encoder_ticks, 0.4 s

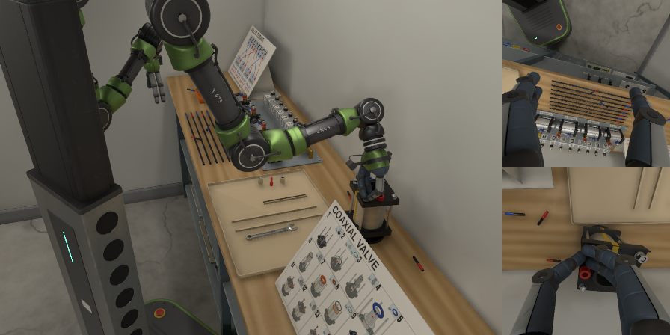R joints 34 17 87 -40 -98 -102, 453 -553 1048, 1 1 -100, 50 87 1, 0, tips 0 -9 145, 12 2 144, -12 6 144. L joints 7 -6 130 -34 -99 -135, 415 320 1135, 0 0 -100, 42 91 0, 126, tips 0 75 145, 12 -74 147, -12 -74 147. Torso joints 830. Base. Camera -518 -900 1780, 65 52 -55, 63 -78 1
2433,2244,3040,1595,928,889,0,0,-9,145,12,2,144,-12,6,144,2124,1985,3531,1666,920,514,126,0,75,145,12,-74,147,-12,-74,147,830,0,0,2048

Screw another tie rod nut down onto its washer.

2463,2173,3146,1756,1175,454,7,0,-8,146,12,26,151,-12,6,144,2124,1984,3533,1666,919,513,126,0,75,145,12,-74,147,-12,-74,147,829,0,0,2048
